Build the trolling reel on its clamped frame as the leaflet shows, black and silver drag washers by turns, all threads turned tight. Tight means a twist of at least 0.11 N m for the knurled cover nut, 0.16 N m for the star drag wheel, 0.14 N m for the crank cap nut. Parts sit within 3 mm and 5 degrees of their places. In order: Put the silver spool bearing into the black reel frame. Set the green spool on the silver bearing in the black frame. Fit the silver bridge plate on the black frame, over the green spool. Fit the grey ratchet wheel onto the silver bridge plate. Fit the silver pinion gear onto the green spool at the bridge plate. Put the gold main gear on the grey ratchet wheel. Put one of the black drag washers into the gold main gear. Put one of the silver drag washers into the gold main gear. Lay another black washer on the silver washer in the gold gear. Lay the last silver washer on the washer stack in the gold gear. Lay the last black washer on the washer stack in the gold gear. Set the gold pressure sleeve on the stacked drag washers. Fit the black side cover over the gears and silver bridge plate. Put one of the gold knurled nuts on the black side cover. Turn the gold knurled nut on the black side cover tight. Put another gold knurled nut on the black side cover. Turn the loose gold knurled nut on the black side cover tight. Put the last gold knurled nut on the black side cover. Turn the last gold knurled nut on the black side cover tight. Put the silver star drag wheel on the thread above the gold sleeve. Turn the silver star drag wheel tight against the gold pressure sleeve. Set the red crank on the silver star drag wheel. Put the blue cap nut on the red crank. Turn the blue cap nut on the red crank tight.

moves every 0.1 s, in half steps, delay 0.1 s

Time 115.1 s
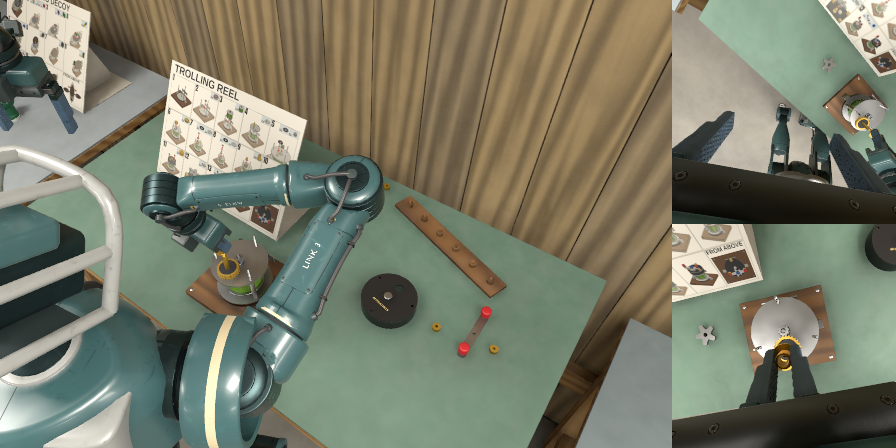C550 R436703405520594528581500442016e500646385 L363648428500600500599500489110e314613376

R500548500
R500550500
R500550500
R500542500
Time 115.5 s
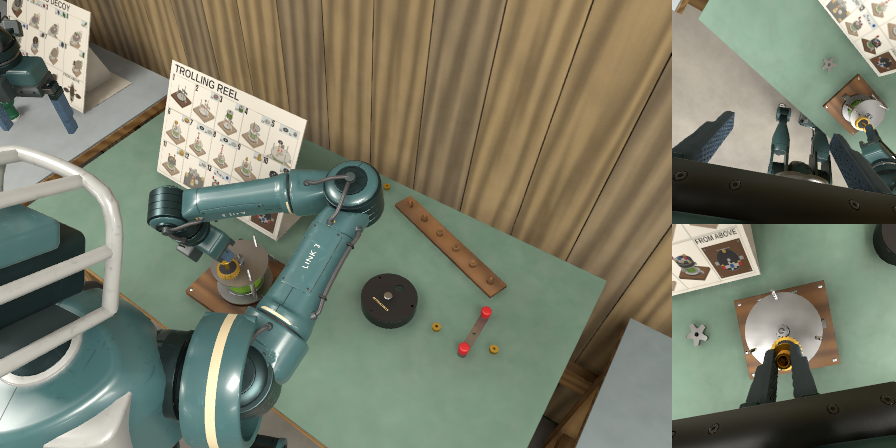C550 R437713405520594528582500443016e499652387 L363648428500600500599500489110e314613376

R500524500
R500508500
hold
hold
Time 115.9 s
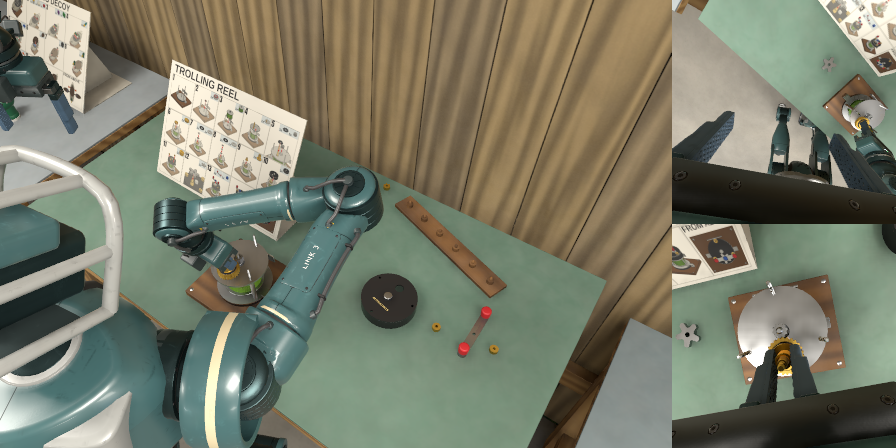C550 R437717405520594528582500443016e499654388 L363648428500600500599500489110e314613376

R500500500500500500514
hold
hold
hold
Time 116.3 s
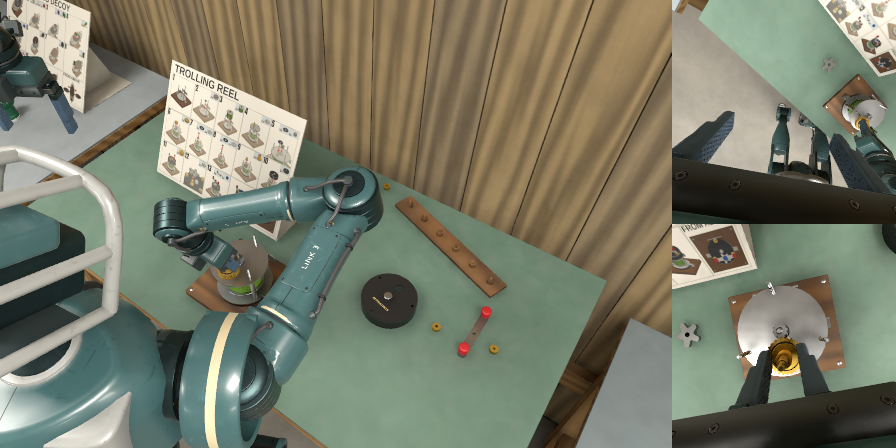C550 R437717405520594528582500443030e499654388 L363648428500600500599500489110e314613376

R500494500
R500472500
R500448500e503466490
R504432499
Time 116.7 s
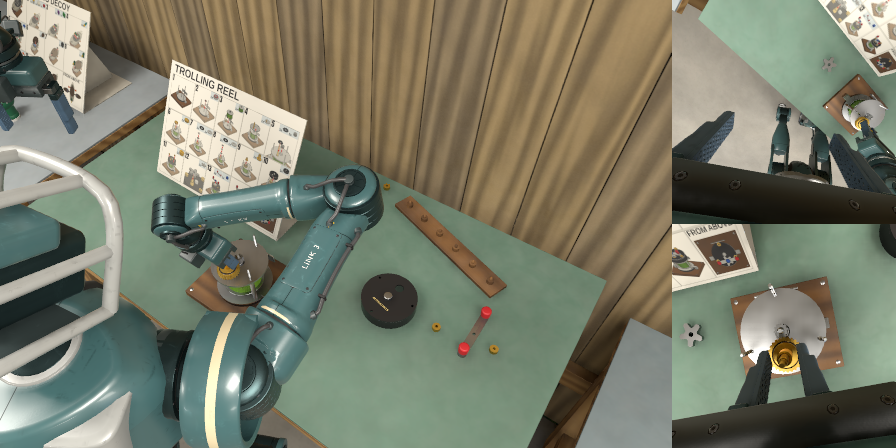C550 R437712405520594528582500443030e500650387 L363648428500600500599500489110e314613376

R513430500
R540448498497500503500
R570472494493502505500
R599498492491502505500
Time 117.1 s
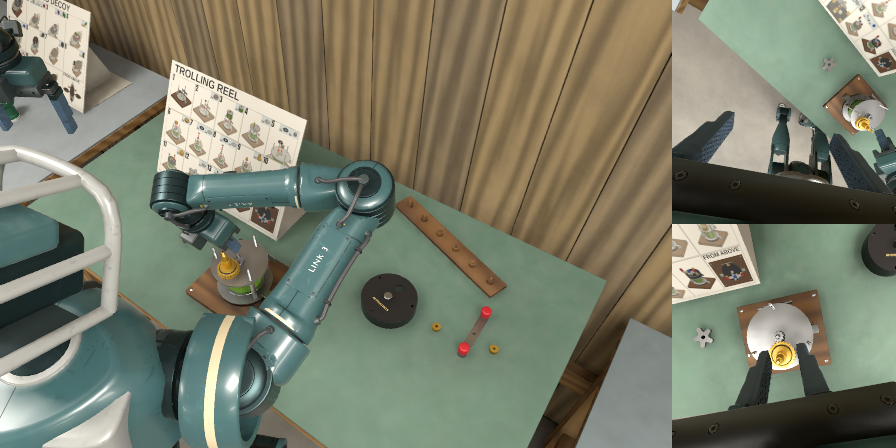C550 R444701404518595526582500442030e509647379 L363648428500600500599500489110e313613376

R616516492489500506500
R624530489488500509500
R626536488488500509500e583544384
R624540489486500509500e566540384
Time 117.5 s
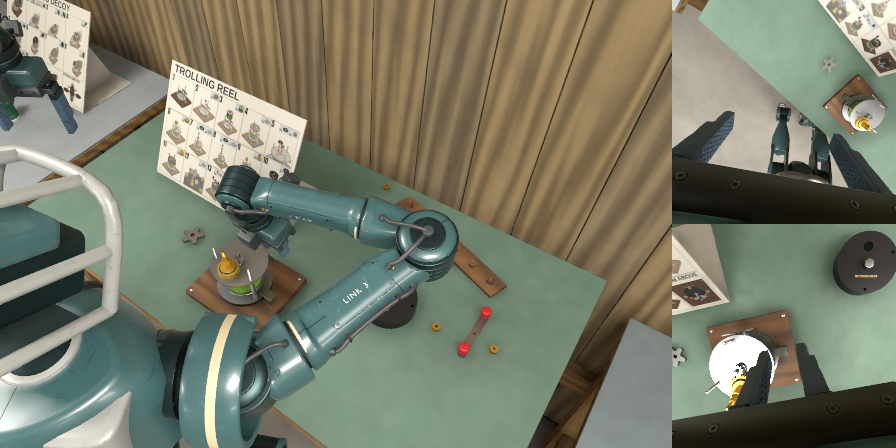C550 R470706402512598518582501442030e529656358 L364648428500600500599500489110e313613376

R620542490486500509500e548538393
R621546488486500509500
R617548489488500507500
R615554490488500507500
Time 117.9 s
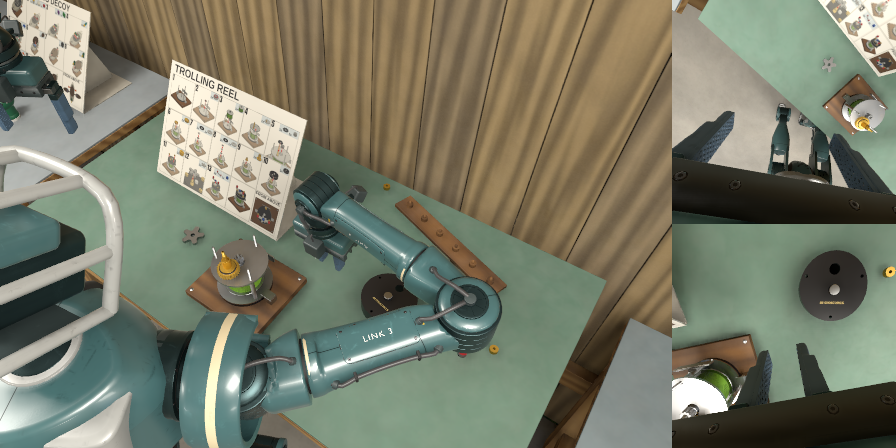C550 R495716400505599509582501442030e538663337 L364648428500600500599500489110e314613376

R611560489488500507500
R595564491491500505500
R574564494493500505500
R544556497
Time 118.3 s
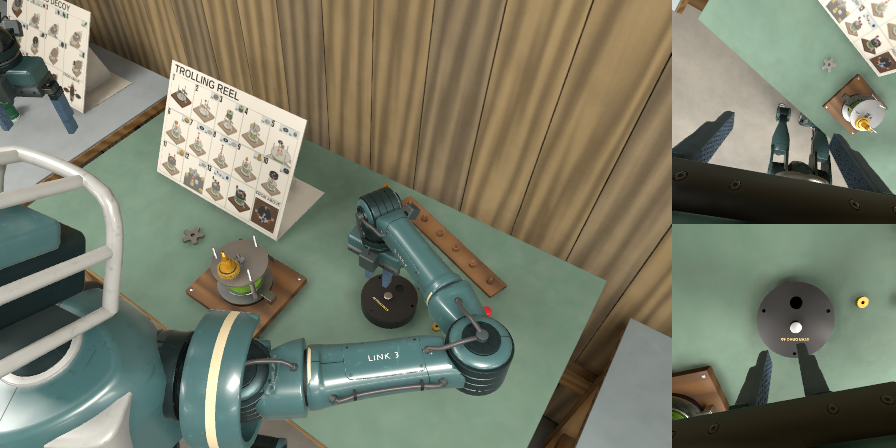C550 R515729399500600501582500442030e539667328 L364648428500600500599500489110e314613376

R519542499498500501500
R504522499
R500506500
hold
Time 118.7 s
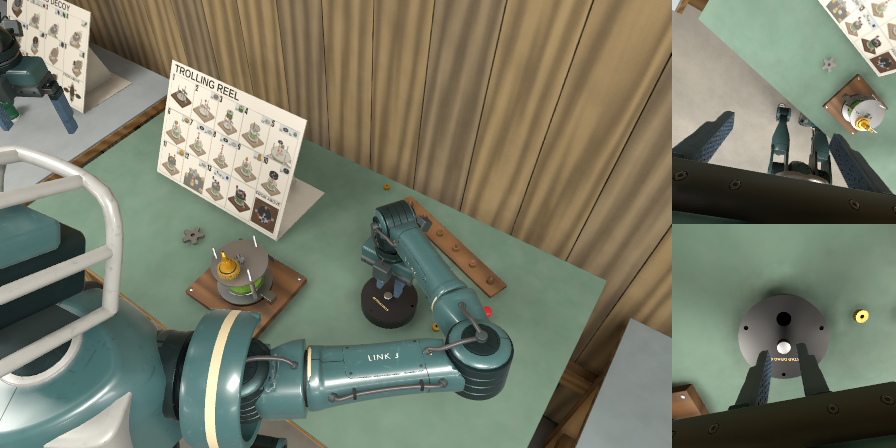C550 R518734398500600500582500442030e539668328 L363648428500600500599500489110e314613376

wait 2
R498516501
R496532501
R497536499
R500528500
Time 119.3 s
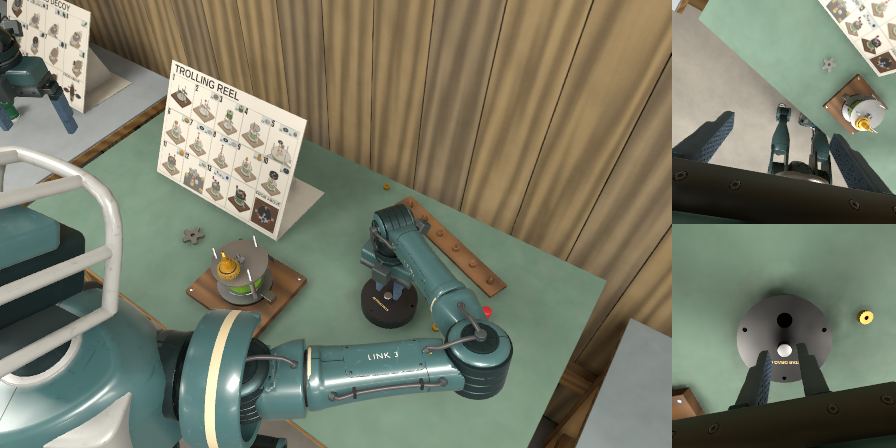C550 R517739399500600500582500442030e539669329 L363648428500600500599500489110e314613376

R500518500
R500506500
hold
hold
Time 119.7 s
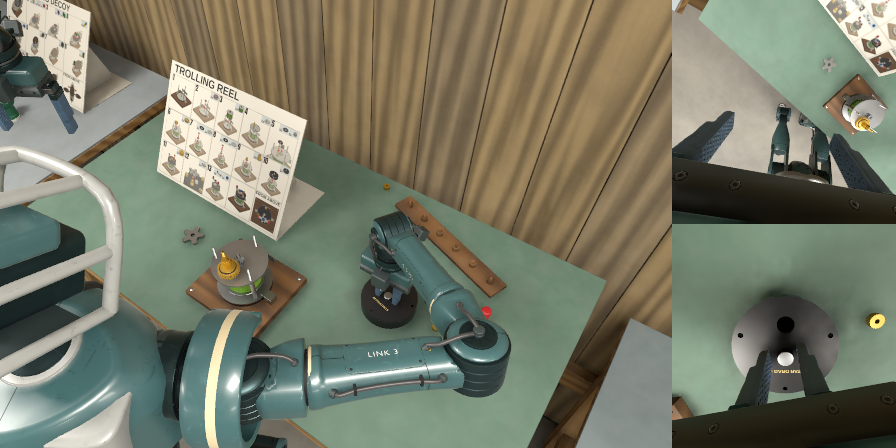C550 R517742398500600500582500442030e539669329 L363648428500600500599500489110e314613376

R500500500500500500481
hold
hold
hold
hold
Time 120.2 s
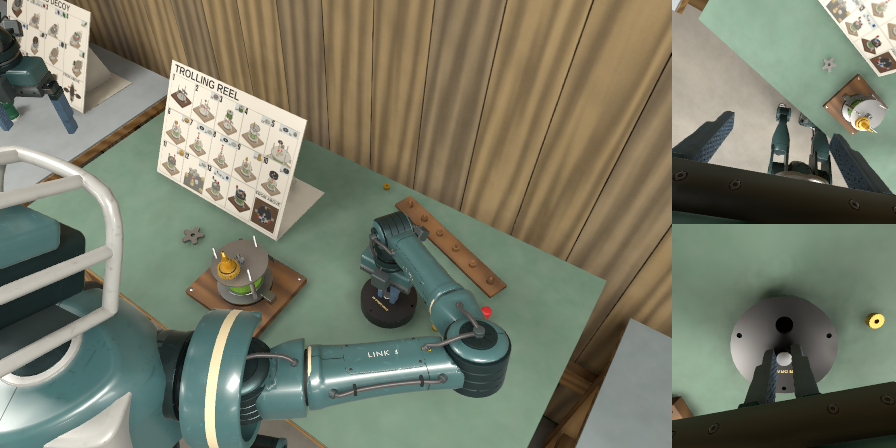C550 R517742399500600500582500442017e539669329 L363648428500600500599500489110e314613376

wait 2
R500500500500500500490
R498486501500492500500
R496462499500478500500
R487440500500456500500
R475432501500432500500
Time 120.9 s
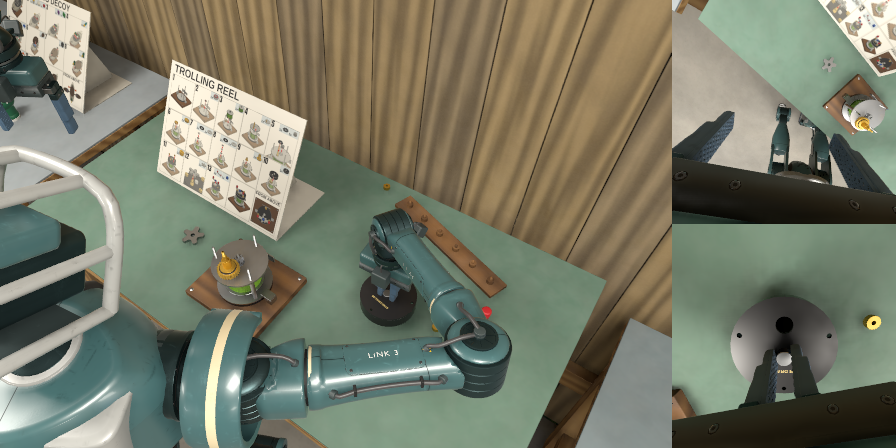C550 R517737398500600501588500452017e539668328 L363648428500600500599500489110e314613376

R462436501498414501500e497486510
R456444501498404501500e495486517
R452452503500402500500e496486518
R452460503500404500500e497488520
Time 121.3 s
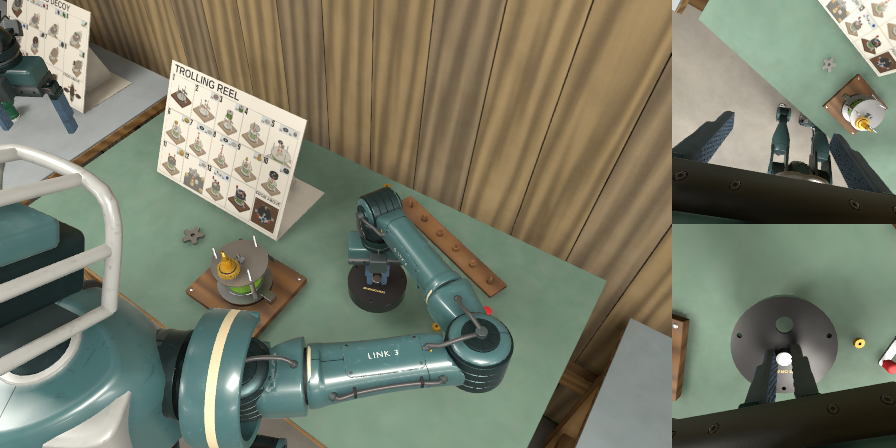C550 R509724399500600500599500513017e539666331 L363648428500600500599500489110e313612376

R452462503500402500500
R454466502500404500500
R453466500500402500500
R453468500498402501500
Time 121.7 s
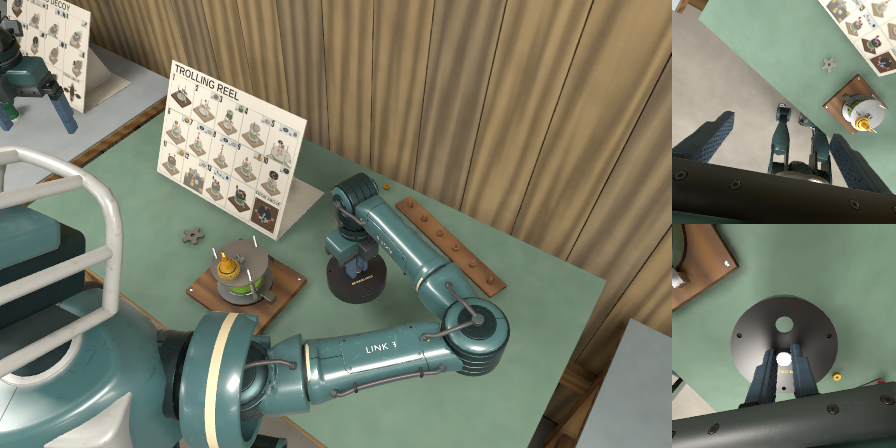C550 R499716399500600501567499574017e538664336 L363648428500600500599500489110e314613376

R452468503498402501500
R452468503500402500500
R451468501500402500500e489480534
R451466501500402500500
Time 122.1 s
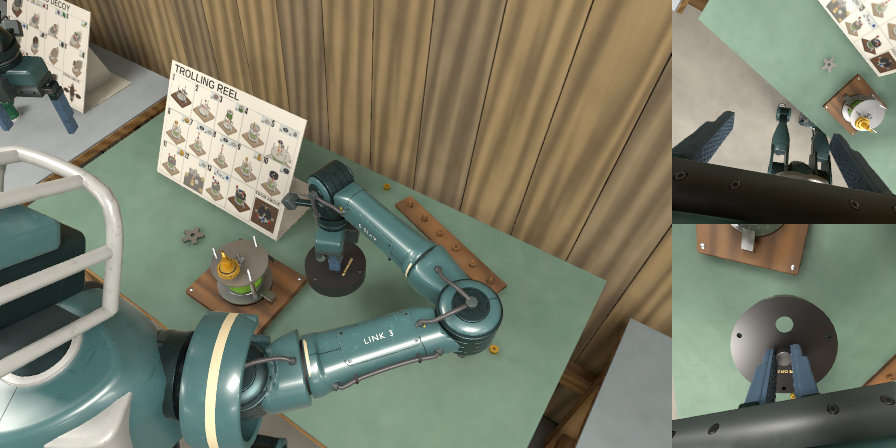C550 R489709399500600501501499600017e536661343 L363648428500600500599500489110e314613376

R448464502500402500500
R443462502498402501500
R443460502498408501500
R445458501500414500500e477472542
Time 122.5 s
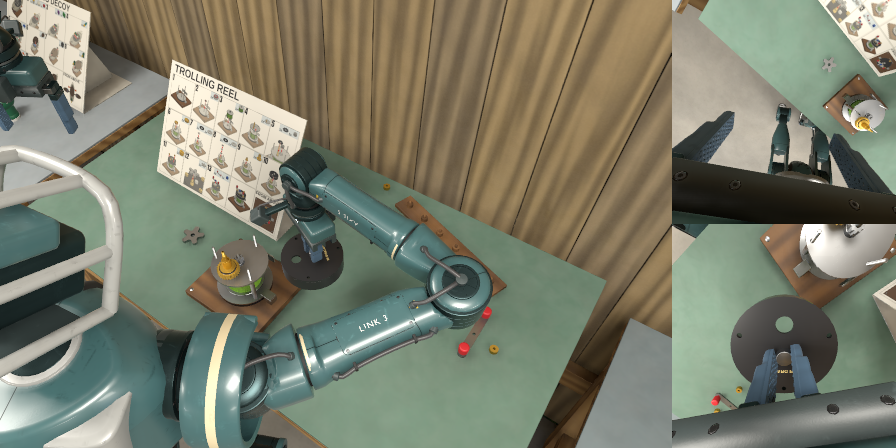C550 R477702399500600500435500576017e532657352 L363648428500600500599500489110e314613376

R452462503500432500500
R462468501500452500500
R477480500500474500500
R490490502500490500500
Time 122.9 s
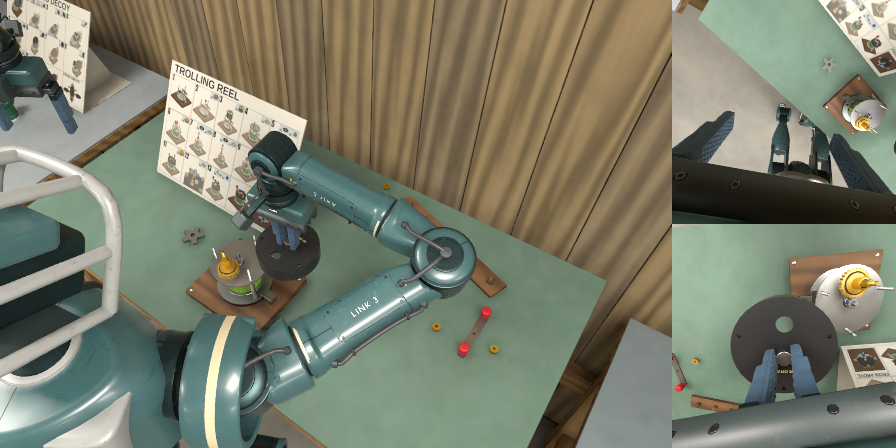C550 R468694399500600501409500541017e528653358 L363648428500600500599500489110e314613376

hold
hold
R499500498500500500500
R487500505
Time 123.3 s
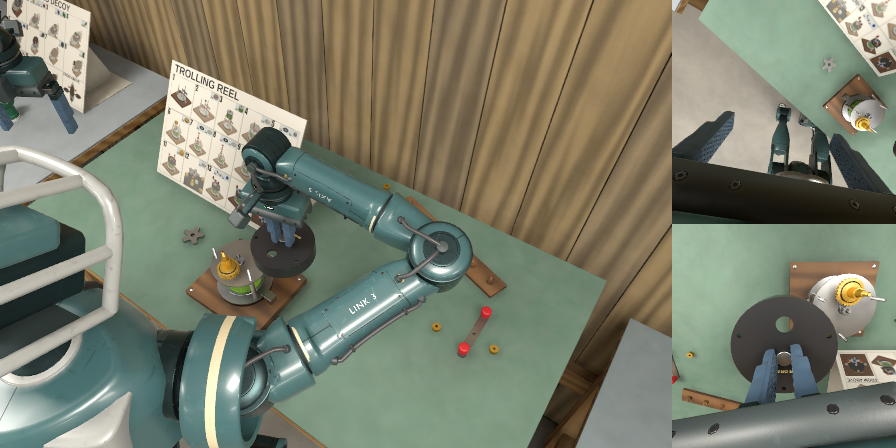C550 R467694399500600500408500539017e528653358 L363648428500600500599500489110e314613376

R461502516
R432502529501498502500
R407504538
R402504540501498502500e430480577
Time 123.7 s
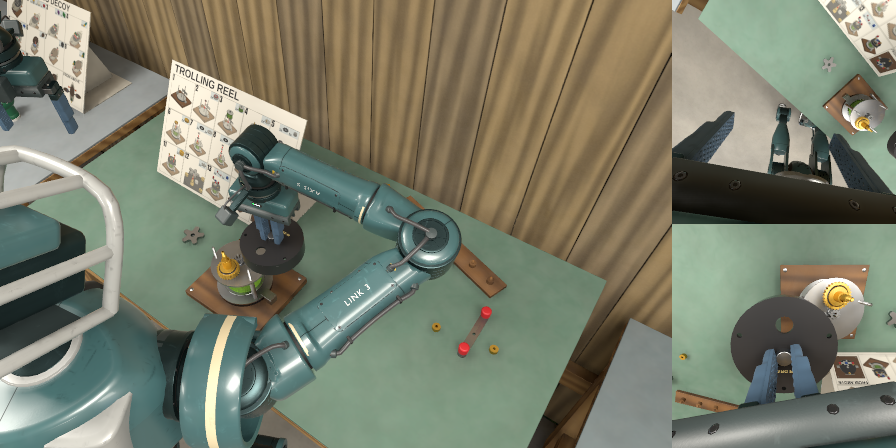C550 R457694404500600500408499538017e520651370 L363648428500600500599500489110e314613376

R417504535
R441510526
R467524514
R487544505501500502500
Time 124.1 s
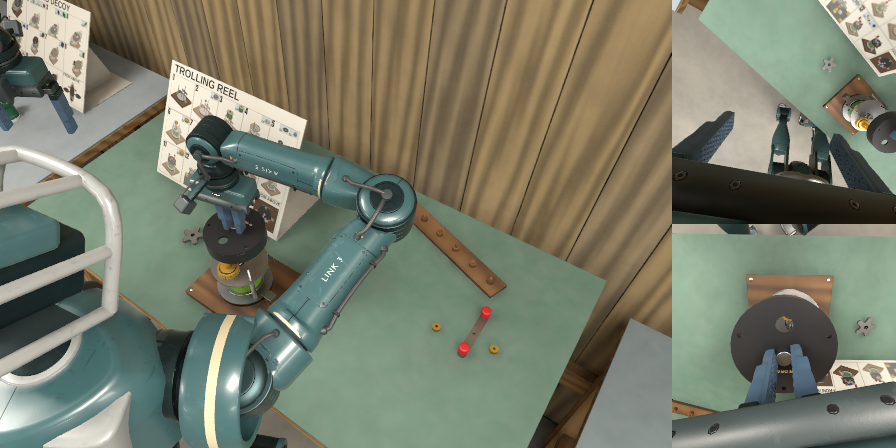C550 R442696410499600500407499538017e509649379 L363648428500600500599500489110e314613376

R496562501
R502562499
R502554499
R500534500
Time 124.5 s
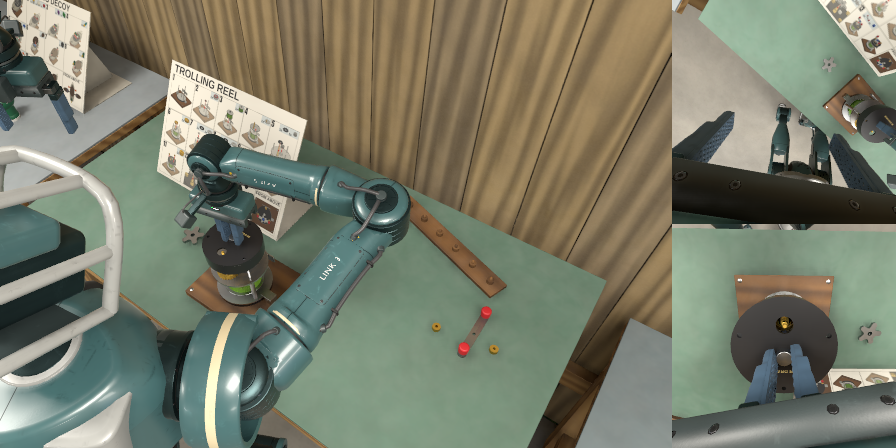C550 R441708410499600500407499538017e510655381 L363648428500600500599500489110e314613376

R500516500
hold
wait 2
R500502500
R500508500
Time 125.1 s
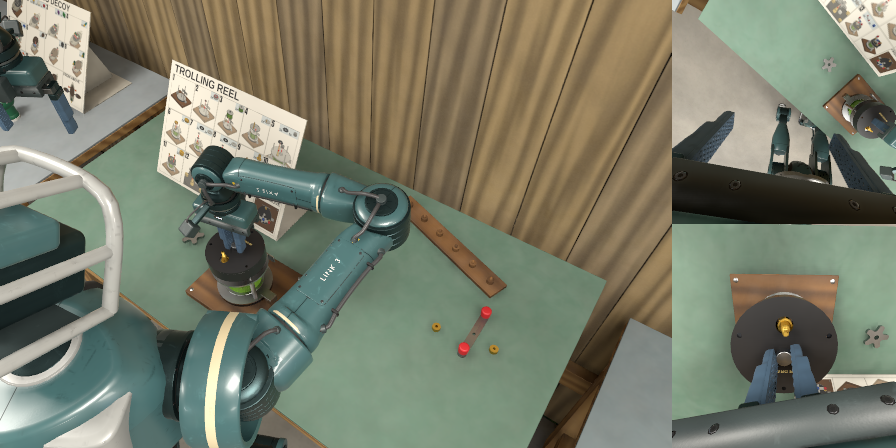C550 R441712410499600501407499538017e510657381 L363648428500600500599500489110e314613376

R500510500
R500512500
R500516500
R500500500
